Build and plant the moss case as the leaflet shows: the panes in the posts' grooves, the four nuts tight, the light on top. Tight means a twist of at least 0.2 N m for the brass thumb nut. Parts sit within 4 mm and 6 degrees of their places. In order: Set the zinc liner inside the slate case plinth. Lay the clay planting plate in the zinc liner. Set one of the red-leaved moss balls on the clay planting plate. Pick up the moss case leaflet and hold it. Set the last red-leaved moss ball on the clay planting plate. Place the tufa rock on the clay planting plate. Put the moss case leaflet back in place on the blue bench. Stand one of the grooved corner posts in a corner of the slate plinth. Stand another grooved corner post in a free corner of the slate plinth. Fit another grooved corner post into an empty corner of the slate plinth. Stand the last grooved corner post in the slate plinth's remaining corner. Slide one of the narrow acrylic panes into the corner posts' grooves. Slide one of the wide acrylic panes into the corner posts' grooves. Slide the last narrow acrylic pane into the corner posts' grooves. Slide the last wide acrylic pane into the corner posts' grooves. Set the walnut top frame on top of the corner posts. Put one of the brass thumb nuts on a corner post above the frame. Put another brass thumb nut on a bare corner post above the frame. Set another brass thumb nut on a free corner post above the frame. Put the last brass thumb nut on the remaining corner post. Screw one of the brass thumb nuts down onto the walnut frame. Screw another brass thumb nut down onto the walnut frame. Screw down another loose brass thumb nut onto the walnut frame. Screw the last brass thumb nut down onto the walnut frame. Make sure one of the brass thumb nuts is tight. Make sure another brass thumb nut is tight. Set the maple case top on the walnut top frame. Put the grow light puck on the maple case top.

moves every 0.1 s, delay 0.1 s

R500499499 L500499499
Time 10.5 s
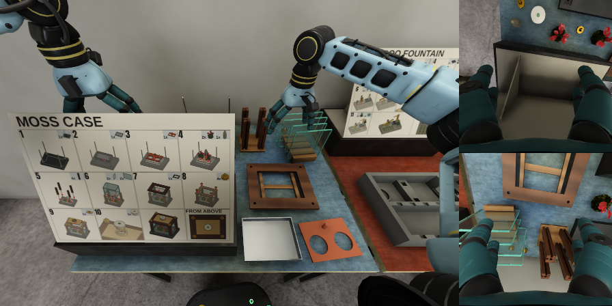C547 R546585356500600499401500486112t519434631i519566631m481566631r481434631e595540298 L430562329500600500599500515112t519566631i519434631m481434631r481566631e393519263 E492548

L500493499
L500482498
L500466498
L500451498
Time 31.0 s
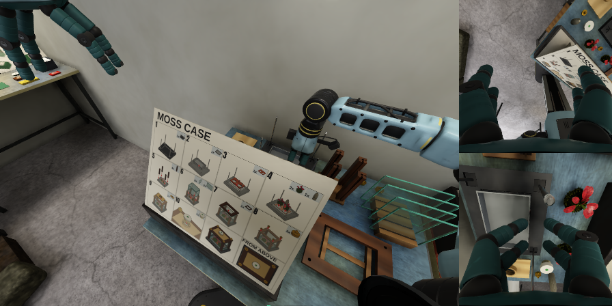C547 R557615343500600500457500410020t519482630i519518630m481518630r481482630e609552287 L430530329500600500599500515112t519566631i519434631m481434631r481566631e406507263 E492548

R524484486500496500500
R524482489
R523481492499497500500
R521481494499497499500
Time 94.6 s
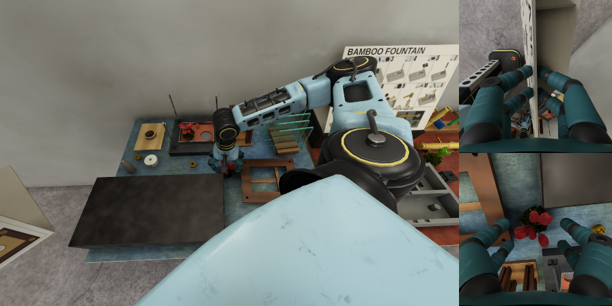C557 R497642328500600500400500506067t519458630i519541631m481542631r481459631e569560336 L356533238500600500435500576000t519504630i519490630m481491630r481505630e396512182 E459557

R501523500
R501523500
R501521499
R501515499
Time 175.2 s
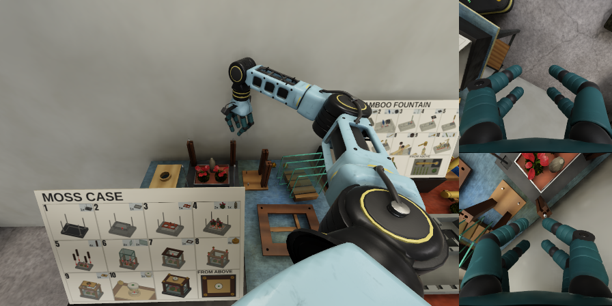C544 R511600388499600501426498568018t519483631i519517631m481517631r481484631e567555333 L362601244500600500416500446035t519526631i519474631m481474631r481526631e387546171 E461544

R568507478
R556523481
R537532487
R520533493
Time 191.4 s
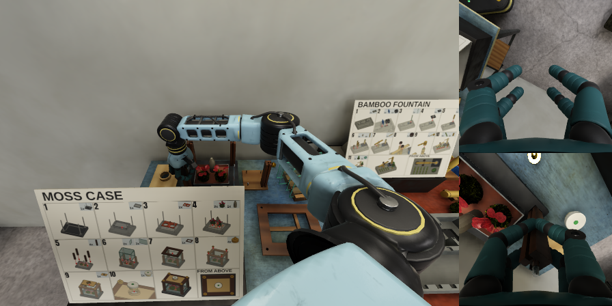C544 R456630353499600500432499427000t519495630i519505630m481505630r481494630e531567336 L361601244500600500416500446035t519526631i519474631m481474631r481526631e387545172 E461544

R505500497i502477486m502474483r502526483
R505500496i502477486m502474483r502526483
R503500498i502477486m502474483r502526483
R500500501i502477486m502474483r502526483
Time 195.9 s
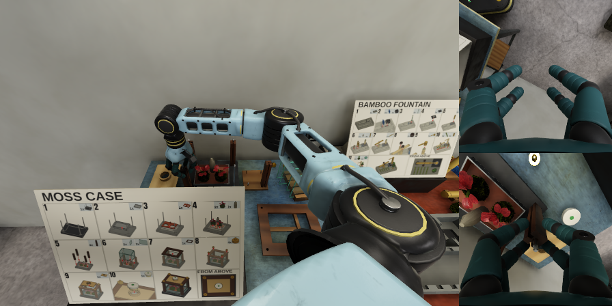C544 R457621352498600500432499427017t519484631i519517631m481517631r481483631e533564336 L362601244500600500416500446035t519526631i519474631m481474631r481526631e387545171 E461544

R511452501
R523450502
R544457505e536481504
R562466507
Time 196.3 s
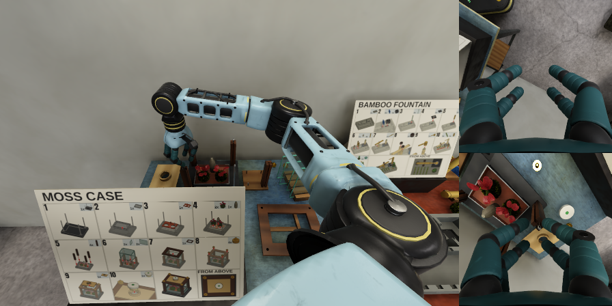C544 R461605353498600500432499427017t519484631i519517631m481517631r481483631e536559337 L362601244500600500416500446035t519526631i519474631m481474631r481526631e387545171 E461544

R576478509
R583486509499500499500
R585492510
R585496510
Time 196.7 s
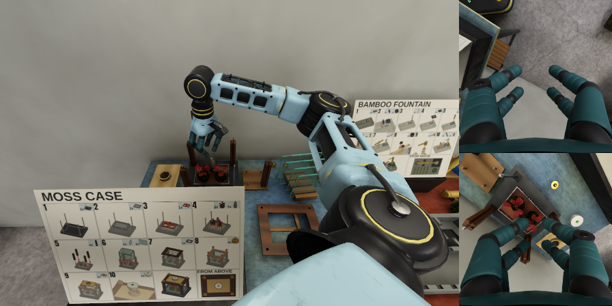C544 R483597356498600501432499427017t519484631i519517631m481517631r481483631e555555337 L361601244500600500416500446035t519526631i519474631m481474631r481526631e387545171 E461544

R585499509499501498500
R585500509
R586500509
R584502509
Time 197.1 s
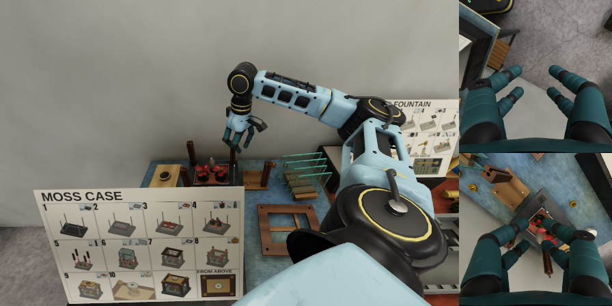C544 R510597359499600500431499427017t519484631i519517631m481517631r481483631e577555328 L361601244500600500416500446035t519526631i519474631m481474631r481526631e387545171 E461544

R577512508
R566523507
R544532504
R524533502
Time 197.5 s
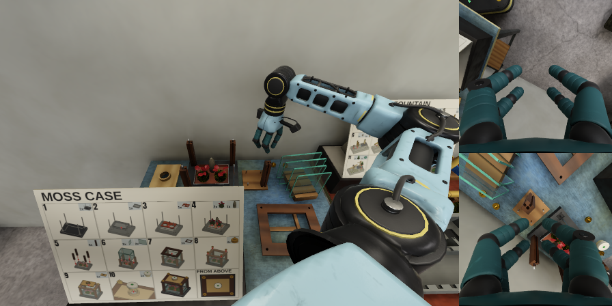C544 R534601362499600500431499427017t519484631i519517631m481517631r481483631e593553316 L361601244500600500416500446035t519526631i519474631m481474631r481526631e386545171 E461544

R510524500
hold
hold
hold
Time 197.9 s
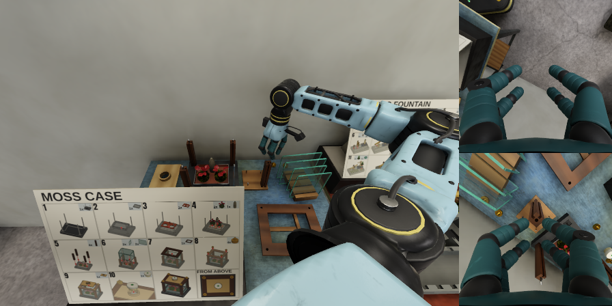C544 R538609363499600500431499428017t519484631i519517631m481517631r481483631e596553312 L361601244500600500416500446035t519526631i519474631m481474631r481526631e386545171 E461544

hold
hold
R499512499501501499500
R499525498
R499540498
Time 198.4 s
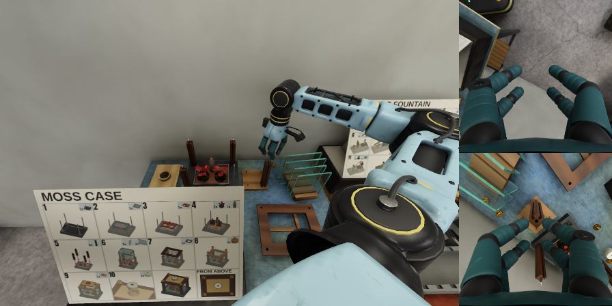C544 R538609363500600500431500428017t519484631i519517631m481517631r481483631e596553312 L361601244500600500416500446035t519526631i519474631m481474631r481526631e386545171 E461544

R499547498500501500500
R500546499
R500539499
R501531499
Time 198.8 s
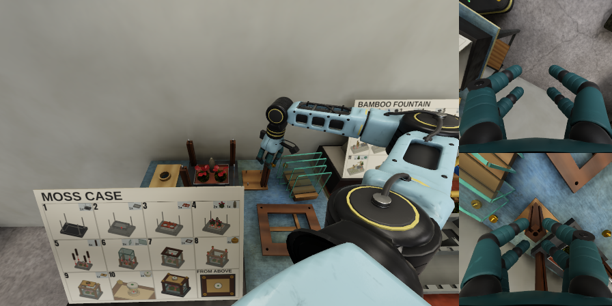C544 R537623362501600500430500428017t519484631i519517631m481517631r481483631e595554314 L361601244500600500416500446035t519526631i519474631m481474631r481526631e386545171 E461544

R501525499
R501516499
R501509499
hold
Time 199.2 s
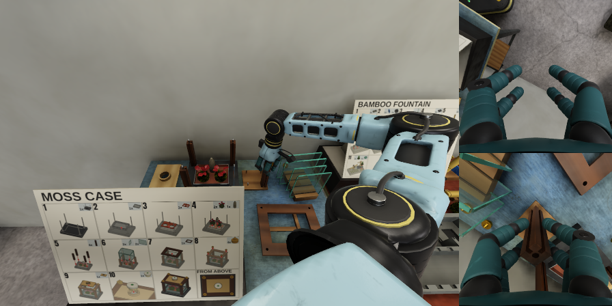C544 R538633362501600500430500429017t519484631i519517631m481517631r481483631e593555315 L361601244500600500416500446035t519526631i519474631m481474631r481526631e386545171 E461544

hold
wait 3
Rt500504500i500495500m500495500r500505500
hold
Rt500504500i500495500m500495500r500505500
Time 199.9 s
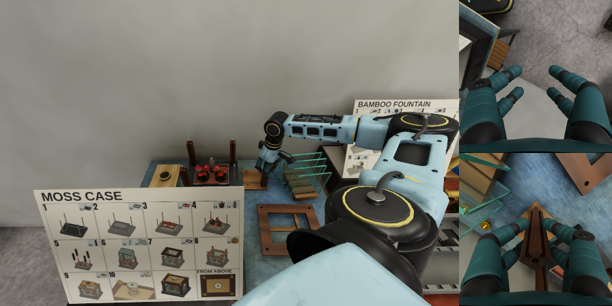C544 R538634362500600500430500429015t519485631i519516631m481516631r481484631e593555315 L361601244500600500416500446035t519526631i519474631m481474631r481526631e386545171 E461544

Rt500504500i500495500m500495500r500505500
Rt500504500i500495500m500495500r500505500
Rt500504500i500495500m500495500r500505500
Rt500504500i500495500m500495500r500505500
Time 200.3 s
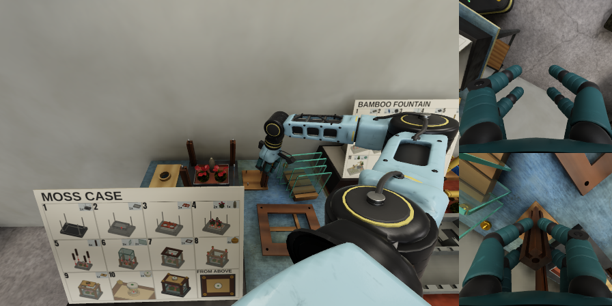C544 R538634362500600500430500429003t519490631i519510631m481510631r481490631e593555315 L361601244500600500416500446035t519526631i519474631m481474631r481526631e386545171 E461544

Rt499500500i500498499m500499499r500501499
Rt500506497i500488494m500489494r500511494
Rt500513493i500479488m500479488r500521488
Rt500517490i500474483m500473483r500527483
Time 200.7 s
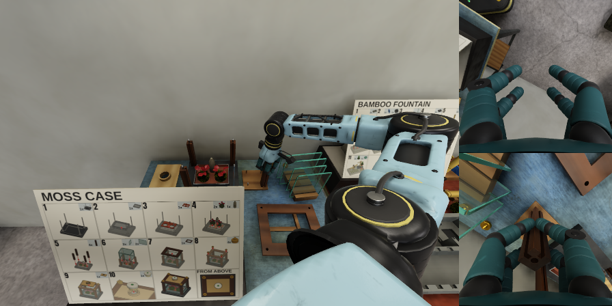C544 R538634362500600500430500429000t519492630i519506631m481507630r481493630e593555315 L361601244500600500416500446035t519526631i519474631m481474631r481526631e386545171 E461544

Ri500476484m500475484r500525484
Rt499515492i500476485m500476485
hold
hold
R501487499
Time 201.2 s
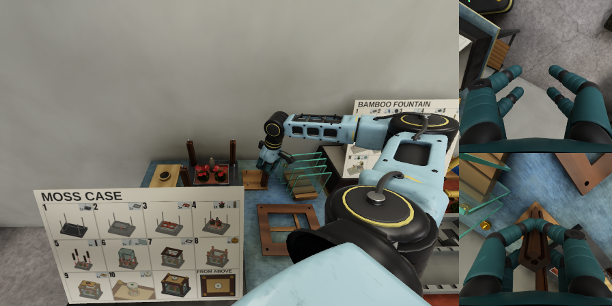C544 R538634362500600500430500429000t519494629i519505630m481505630r481494630e593555315 L361601244500600500416500446035t519526631i519474631m481474631r481526631e386545171 E461544

R500473499500501500500
R498456498500508500500
R495446497500518500500
R490441495500534500500
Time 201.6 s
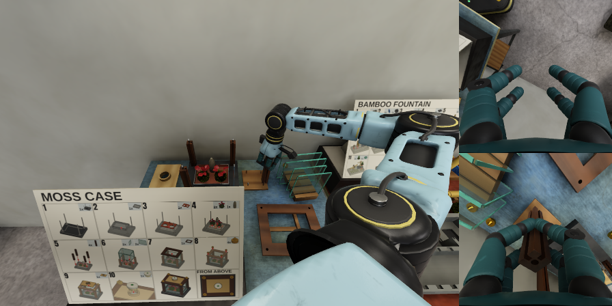C544 R537625362500600500427500432000t519494629i519505630m481505630r481494630e594554314 L361601244500600500416500446035t519526631i519474631m481474631r481526631e386545171 E461544

R486441494500549500500
R482448493500560500500
R481456493500566500500
R480467492500567500500
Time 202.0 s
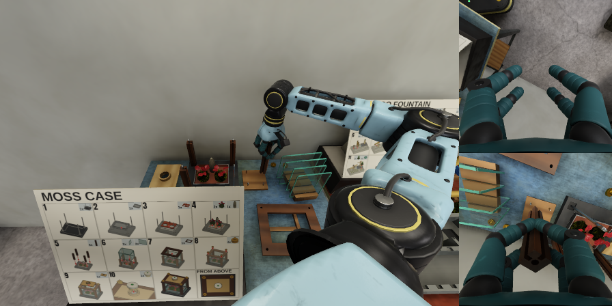C544 R533607361501600500402501478000t519494629i519505630m481505630r481494630e594553314 L361601244500600500416500446035t519526631i519474631m481474631r481526631e386545171 E461544

R480475492500568501500
R480483492500567501500
R481489492500568501500
R481492493500568500500e487501512
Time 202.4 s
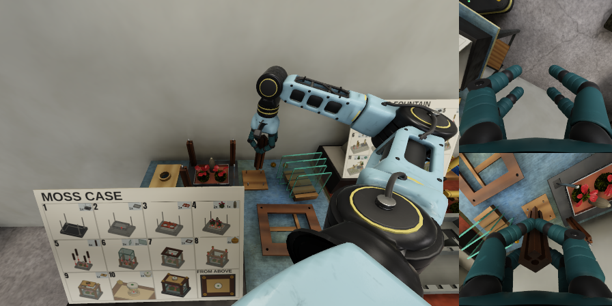C544 R526599358501600500414500551000t519494629i519505630m481505630r481494630e591554318 L361601244500600500416500446035t519526631i519474631m481474631r481526631e386545171 E461544

R481492492500568500500e487499512 Le501497501
R480486493500567500500e485498512
R480479492500567500500e485498511
R481469492500567501500e483495512
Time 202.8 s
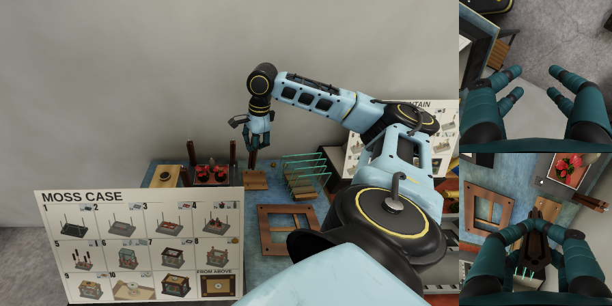C544 R519596356501600499473501596000t519494629i519505630m481505630r481494630e587554322 L361601244500600500416500446035t519526631i519474631m481474631r481526631e386545171 E461544

R481462492500567501500
R481462493500566500500
R482470493500562500500
R487490494500546500500
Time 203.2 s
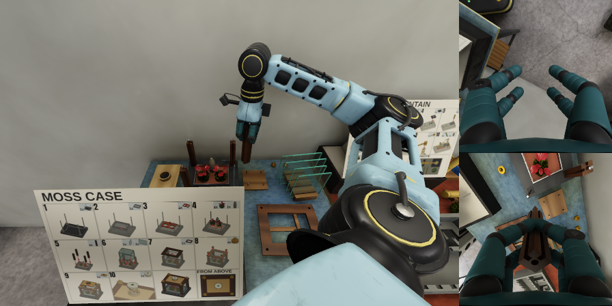C544 R513584354500600499545501589000t519494629i519505630m481505630r481494630e581552326 L361601244500600500416500446035t519526631i519474631m481474631r481526631e387545171 E461544

R493509496500528500500
R498515498
hold
hold
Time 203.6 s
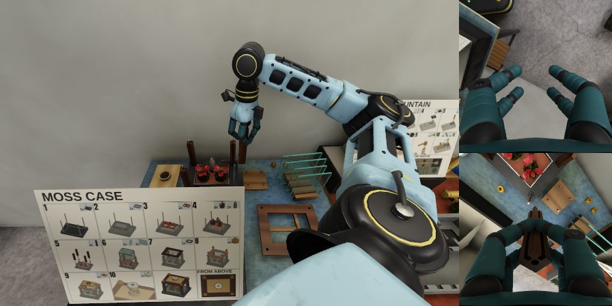C544 R510586353500600499571501570000t519494629i519505630m481505630r481495630e579552327 L361601244500600500416500446035t519526631i519474631m481474631r481526631e387545171 E461544

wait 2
R500500499
R498501499
R496501499
R494501499
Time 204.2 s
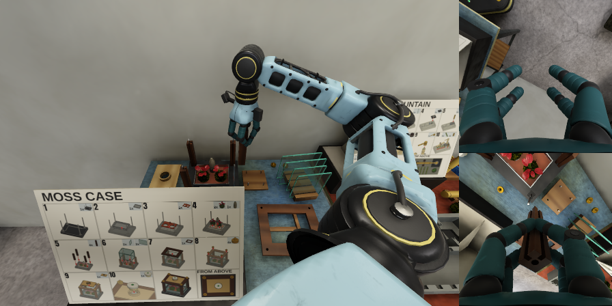C544 R510586353500600499572501570000t519494629i519505630m481505630r481495630e579552327 L361601244500600500416500446035t519526631i519474631m481474631r481526631e387545171 E461544

R494501499
R494502499501500500500t499514493i501477486m501475484r501525484
R494502499
R494502499
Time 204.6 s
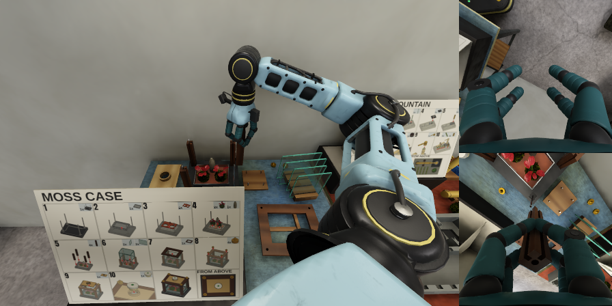C544 R508587353500600499572501570000t519494629i519505630m481505630r481495630e577553328 L361601244500600500416500446035t519526631i519474631m481474631r481526631e387545171 E461544

R493501499
R493501499
R493502499
R494503499
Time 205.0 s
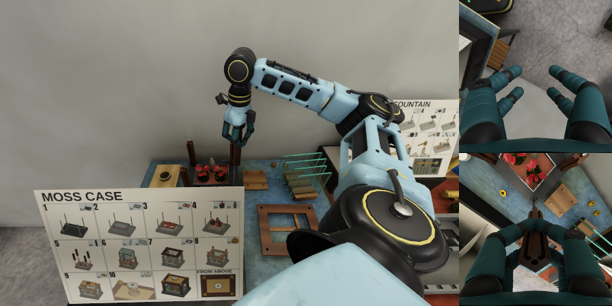C544 R505588353500600499572500570000t519494629i519505630m481505630r481495630e575553329 L361601244500600500416500446035t519526631i519474631m481474631r481526631e387545171 E461544

R496504499
R497505499
R499506499
R500507499
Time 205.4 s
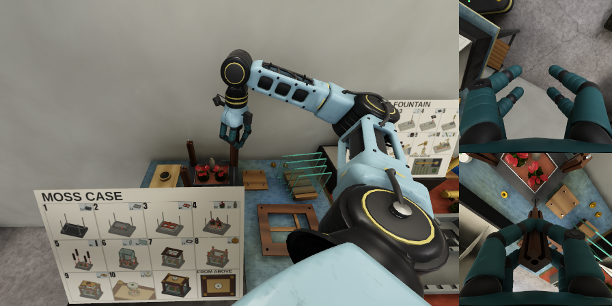C544 R504589353500600499572500570000t519494629i519505630m481505630r481495630e574553330 L361601244500600500416500446035t519526631i519474631m481474631r481526631e387545171 E461544

R501507499
R501506499
hold
hold
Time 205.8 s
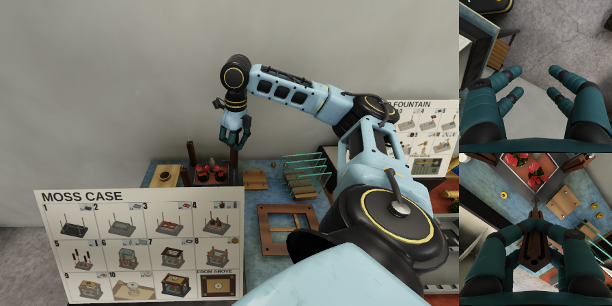C544 R503591353500600499572500570000t519494629i519505630m481505630r481495630e574554330 L361601244500600500416500446035t519526631i519474631m481474631r481526631e387545171 E461544

R501502500
hold
hold
R500501501
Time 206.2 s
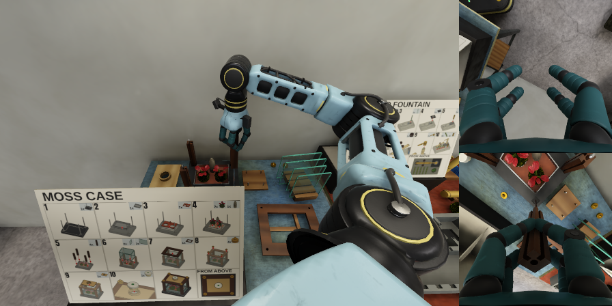C544 R503591353500600500572500570000t519494629i519505630m481505630r481495630e574554330 L361601244500600500416500446035t519526631i519474631m481474631r481526631e387545172 E461544

R499500502
hold
hold
R502500498
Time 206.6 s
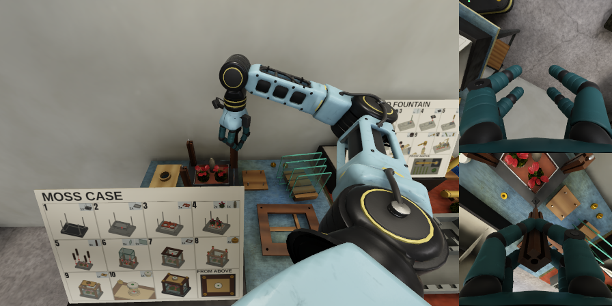C544 R503591354500600499572500570000t519494629i519505630m481505630r481495630e574554331 L361601244500600500416500446035t519526631i519474631m481474631r481526631e387545171 E461544

R504500495
R505500495
hold
R500499500
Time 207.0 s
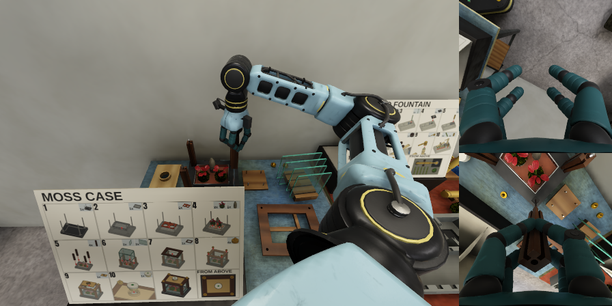C544 R504592353500600499572500570000t519494629i519505630m481505630r481495630e575554330 L361601244500600500416500446035t519526631i519474631m481474631r481526631e387545171 E461544

R497499503t498514493i501477486m501475484r501525484
R496500503i501477486m501475484r501525484
R498500502i501477486m501475484r501525484
R501501499i501477486m501475484r501525484
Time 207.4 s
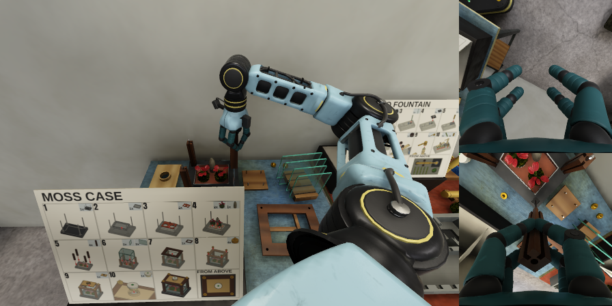C544 R503592354500600499572500570000t519494630i519505630m481505630r481495630e574554330 L361601244500600500416500446035t519526631i519474631m481474631r481526631e387545171 E461544

R503501497i501477486m501475484r501525484
Ri501477486m501475484r501525484
Ri501477486m501475484r501525484
Ri501477486m501475484r501525484
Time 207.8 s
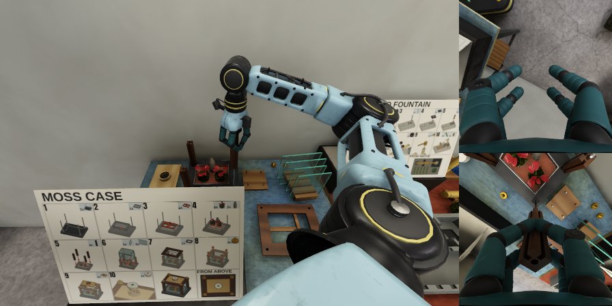C544 R503592353500600499572500570000t519494630i519505630m481505630r481495630e574554330 L361601244500600500416500446035t519526631i519474631m481474631r481526631e387545171 E461544

Ri501477486m501475484r501525484
Ri501477486m501475484r501525484
Ri501477486m501475484r501525484
R501506499i501477486m501475484r501525484
R501517499t499514492i501477486m501475484r501525484
R501531499i501477486m501475484r501525484
R501545500i501477486m501475484r501525484e505506498
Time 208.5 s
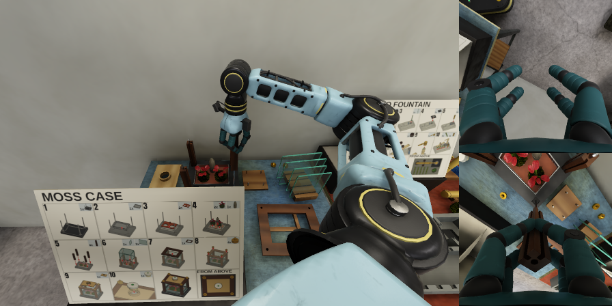C544 R503595353500600499572500570000t519494629i519505630m481505630r481495630e575554330 L361601244500600500416500446035t519526631i519474631m481474631r481526631e387545171 E461544

R501555500i501477486m501475484r501525484
R501560499501500501500i501477486m501475484r501525484
R501559499i501477486m501475484r501525484
R500556499i501477486m501475484r501525484
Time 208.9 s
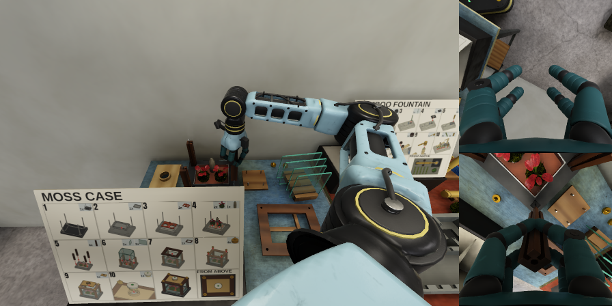C544 R503613353500600499572500570000t519494629i519505630m481505630r481495630e576557329 L361601244500600500416500446035t519526631i519474631m481474631r481526631e386545171 E461544

R500548499i501477486m501475484r501525484
R500536499i501477486m501475484r501525484
R500525499i501477486m501475484r501525484
R500517499i501477486m501475484r501525484
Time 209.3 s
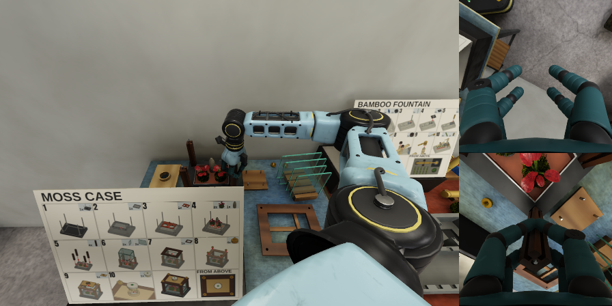C544 R503628353500600500572500570000t519494629i519505630m481505630r481495630e575561329 L361601244500600500416500446035t519526631i519474631m481474631r481526631e386545171 E461544

R500512499i501477486m501475484r501525484
R500506499500500501500i501477486m501475484r501525484
Rt499513493i501477486m501475484r501525484
Ri501477486m501475484r501525484
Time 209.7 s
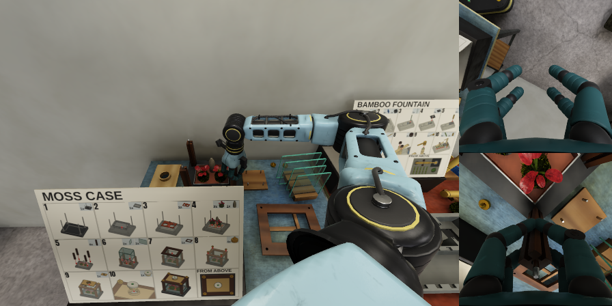C544 R503630354499600500572500570000t519495629i519505630m481505630r481495630e575562330 L361601244500600500416500446035t519526631i519474631m481474631r481526631e386545172 E461544

Ri501477486m501475484r501525484
Ri501477486m501475484r501525484
Ri501477486m501475484r501525484
R501502498i501477486m501475484r501525484
R503499497i501477486m501475484r501525484
Ri501477486m501475484r501525484
Ri501477486m501475484r501525484
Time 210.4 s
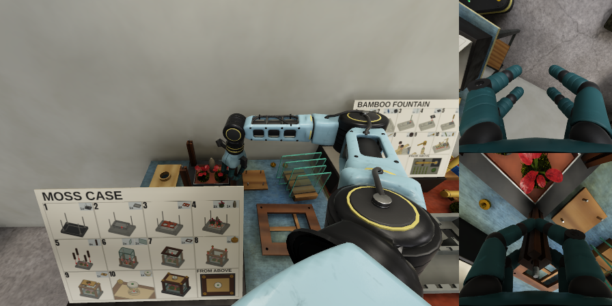C544 R503630354499600500572501570000t519495629i519505630m481505630r481495630e575562329 L361601244500600500416500446035t519526631i519474631m481474631r481526631e386545172 E461544

R500500499i501477486m501475484r501525484
R498500501i501477486m501475484r501525484
R497500502i501477486m501475484r501525484
Ri501477486m501475484r501525484
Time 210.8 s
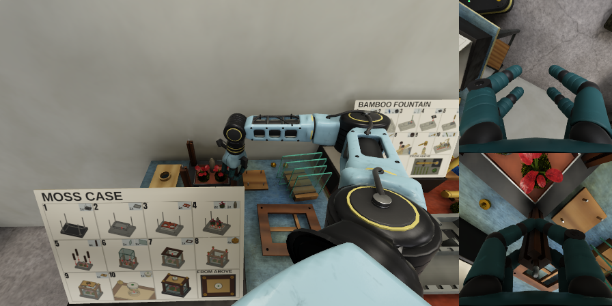C544 R504630353499600500572501570000t519495629i519505630m481505630r481495630e576562329 L361601244500600500416500446035t519526631i519474631m481474631r481526631e387545171 E461544

R500500499i501477486m501475484r501525484
R503500496i501477486m501475484r501525484
R503501496i501477486m501475484r501525484
R503502497i502477486m501475484r501525484
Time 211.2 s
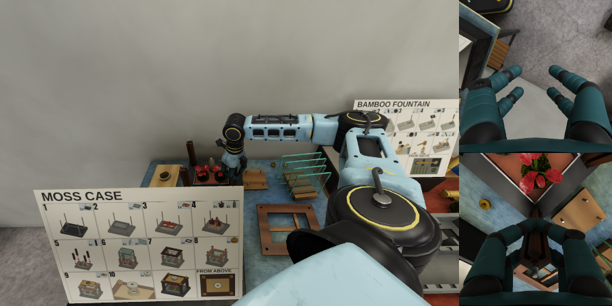C544 R503630353499600500572501570000t519494629i519505630m481505630r481495630e575562329 L361601244500600500416500446035t519526631i519474631m481474631r481526631e386545172 E461544

R501504498i502477485m501475483r501525484
R500506499i502477485m501475483r501525484
R500506500i502477485m501475484r501525484
R500506500i502477485m502475484r502525484
